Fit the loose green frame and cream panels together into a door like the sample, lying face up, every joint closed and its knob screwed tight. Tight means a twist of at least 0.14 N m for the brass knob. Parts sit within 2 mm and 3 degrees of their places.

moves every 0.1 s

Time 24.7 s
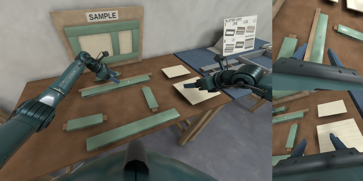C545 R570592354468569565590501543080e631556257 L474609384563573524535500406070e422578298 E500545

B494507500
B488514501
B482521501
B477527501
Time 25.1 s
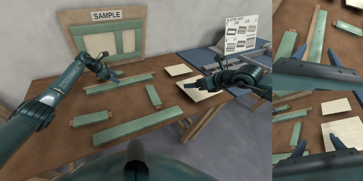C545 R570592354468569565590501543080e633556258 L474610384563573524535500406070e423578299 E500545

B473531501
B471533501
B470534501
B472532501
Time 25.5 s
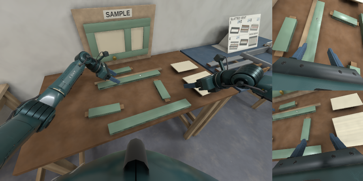C545 R570592354468569565590501543080e633556258 L474609384564573524535500406070e424578300 E500545

B475529501
B479524501
B484518500
B491510500
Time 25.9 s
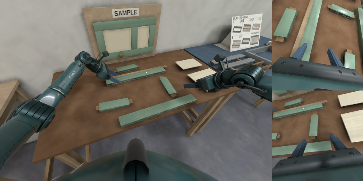C545 R570592354469569566590501543080e632556258 L474609384564573524535501406070e423578299 E500545

B497504500
hold
hold
hold
hold
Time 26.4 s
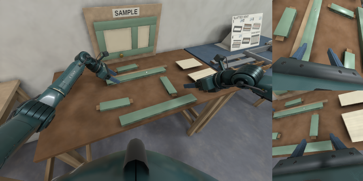C545 R570592354468569565590501543080e631556257 L474610384564573524535500406070e422578298 E500545

R491507515500503500500 L489491492500495500500
R483514530501505500503 L476482483500490500503
R478517537501506500500 L465481476500485499500
R478517537501507500500 L461483471500483499503
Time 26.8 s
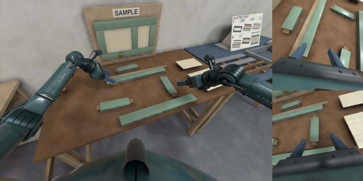C545 R564596365472568568593501537083e625564267 L466604377560573533547501412073e411582290 E500545

R479517536501508500500 L459484469500482499500
R480516536502507500500 L459484469501482499500e463506460
R480516536502507500500 L458484469501482499500e466502460
R480517535502507500500 L458485469500482499504
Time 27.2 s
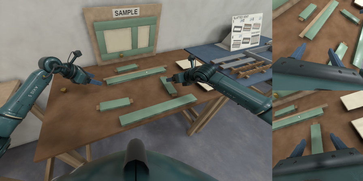C545 R556603380479567571596501528083e612573280 L448597364550572549569501428076e394585273 E500545

R484520527501505500500 L461486472500482499500
R490521517501503500500 L465488475500482500500
R496514508 L476491484500482500500
R499505503500501500500 L487495493501483500500
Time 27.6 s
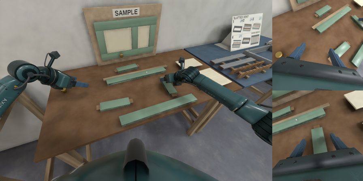C545 R551610389482566573597501523083e603577286 L434592354536571560586501449080e383581259 E500545

R500501501 L495499499501489500500
L498500500500496500500
hold
hold
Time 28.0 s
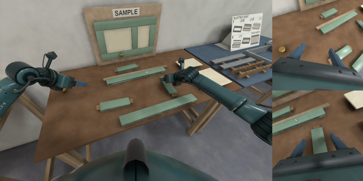C545 R551611389483566573598501522083e603577286 L432592354530571564590501457080e383582258 E500545

hold
hold
R501499499
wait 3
R499507501500500500487
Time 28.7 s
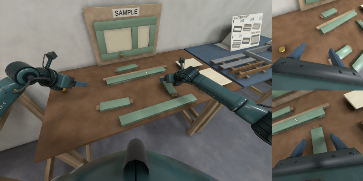C545 R551610388483566573598501522083e603577286 L432592354530571564590501457080e383582258 E500545

R498515502501500499482
R498518502
R499515501500500500500
R501509500
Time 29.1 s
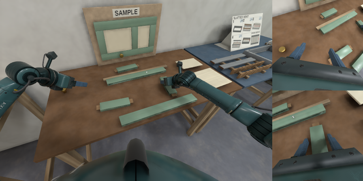C545 R550617389483566573598500522065e601580286 L432592354530571564590501457080e383582258 E500545

hold
R500500500
R500500500500500500475
hold
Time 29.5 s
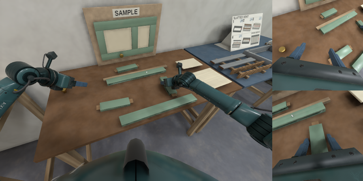C545 R550618389483566573598501522057e601580285 L432592354530571564590501457080e383582258 E500545

hold
hold
hold
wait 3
R499484500
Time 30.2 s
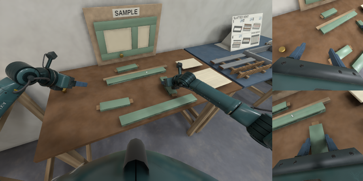C545 R550618389483566573598501522049e601580285 L432592354530571564590501457080e383582258 E500545

R497469500e505487505
R487468498500499500500e501487508
R474479495500498500500
R459489492500496500500
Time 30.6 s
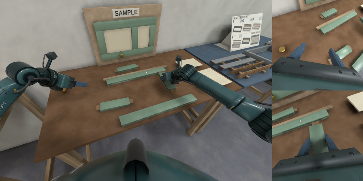C545 R545607388482566573597500523049e601576288 L432592354530571564590501457080e383582258 E500545

R449496489500495500500
R443499488500495500500
R444500488500495500500
R444500488500495500500
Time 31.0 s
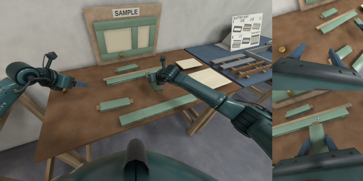C545 R522606383477566572595500530049e590579293 L432592354530571564590501457080e383582258 E500545

R446501488500495500500
R456507491500496500500
R469512493
R484510496500499501500
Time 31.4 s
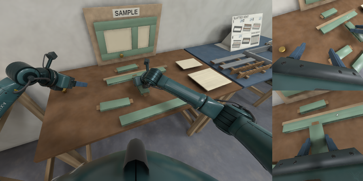C545 R503608379473566570594500535049e579582296 L432592354530571564590501457080e383582258 E500545

hold
R500500500500499500500
hold
hold
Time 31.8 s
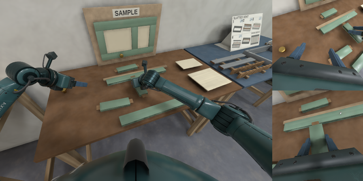C545 R502610379472566570593500536049e578583296 L432592354530571564590501457080e383582258 E500545

R501509499
R501518498
R500520499
R499514500e498502500
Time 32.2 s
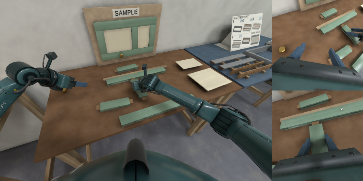C545 R502615379472566570593501536049e577585295 L432592354530571564590501457080e383582258 E500545

R499510502
R499506504
hold
hold
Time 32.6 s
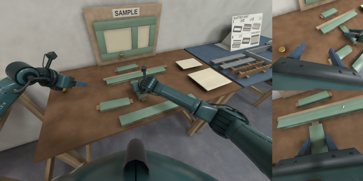C545 R501618380472566570593500536049e577585295 L432592354530571564590501457080e383582258 E500545

R500502500
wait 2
R500502501500501500500
R499502503
R498502506
R496502509
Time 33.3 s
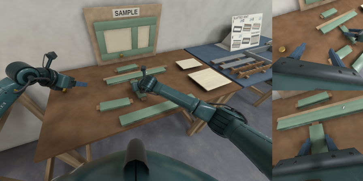C545 R501618381473566570593500536049e575585296 L432592354530571564590501457080e383582258 E500545

R496502511
R496502512
R496502512
R496502511
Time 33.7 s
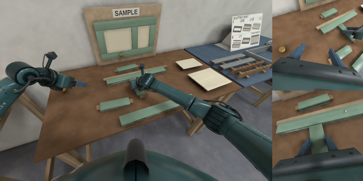C545 R499618386473566570593500536050e571583298 L432592354530571564590501457080e383582258 E500545

R498502507
hold
hold
R499502504500500500517
hold
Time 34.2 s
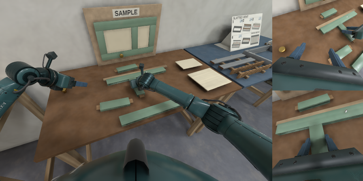C545 R499618386473566570593500536052e570583298 L432591354530571564590501457080e383582258 E500545

hold
hold
R501496500
R501484500
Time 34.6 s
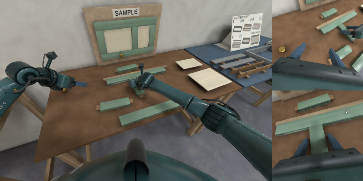C545 R499618387473566570593500536067e570582298 L432592354530571564590501457080e383582258 E500545

R503472500499501500500
R511471499497503502500
R521478498495505503503
R534488496492508505500
